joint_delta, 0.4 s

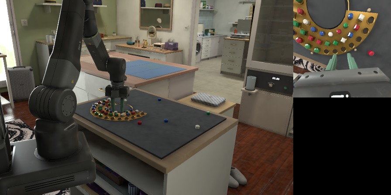R joints -49 35 108 1 37 -7, 361 247 69, -1 0 -100, 82 -58 -1, 33. Torso joints 504. Base. Camera 40 -846 533, 38 86 -33, 92 -39 2

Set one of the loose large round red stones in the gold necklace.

R631532469492501451500 B500500500
